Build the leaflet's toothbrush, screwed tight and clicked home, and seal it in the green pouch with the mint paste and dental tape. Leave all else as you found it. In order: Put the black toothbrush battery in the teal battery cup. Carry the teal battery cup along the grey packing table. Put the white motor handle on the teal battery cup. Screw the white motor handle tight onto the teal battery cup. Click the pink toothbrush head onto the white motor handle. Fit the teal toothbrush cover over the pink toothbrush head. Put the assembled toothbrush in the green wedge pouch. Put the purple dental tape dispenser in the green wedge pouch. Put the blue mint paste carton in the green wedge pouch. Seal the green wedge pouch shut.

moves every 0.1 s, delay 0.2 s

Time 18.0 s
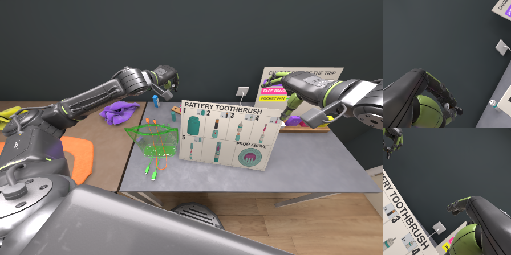C552 R567567329502590543469460586096t515488623i523606624m506606625r490540566l479539560e629563243 L482584374514587548449547428003t515464624i523450625m506442625r490457556l478458551e394570305

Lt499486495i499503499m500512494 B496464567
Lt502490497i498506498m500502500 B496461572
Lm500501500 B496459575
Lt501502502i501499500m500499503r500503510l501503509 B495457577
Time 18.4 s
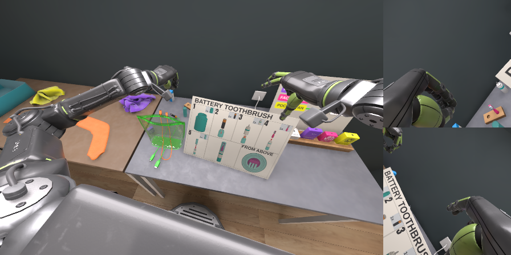C552 R567567329502590543469460586096t515488623i523606624m506606625r490540566l479539560e629563242 L482584374514587548449547428000t514458622i523450625m506450622r490457556l478458551e394570307

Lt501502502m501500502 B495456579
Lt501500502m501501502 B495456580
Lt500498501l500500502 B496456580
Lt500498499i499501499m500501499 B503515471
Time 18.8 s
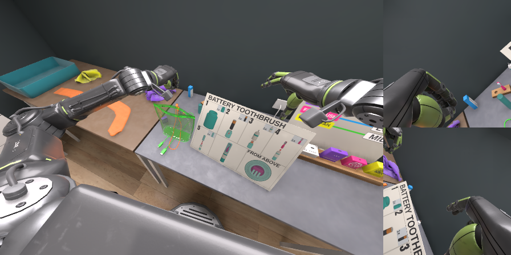C552 R567567330502590543469460586096t515488623i523606624m506606625r490540566l479539560e628563242 L482584374514587548449547428000t515459624i524449625m506449625r490460565l479461559e394570308

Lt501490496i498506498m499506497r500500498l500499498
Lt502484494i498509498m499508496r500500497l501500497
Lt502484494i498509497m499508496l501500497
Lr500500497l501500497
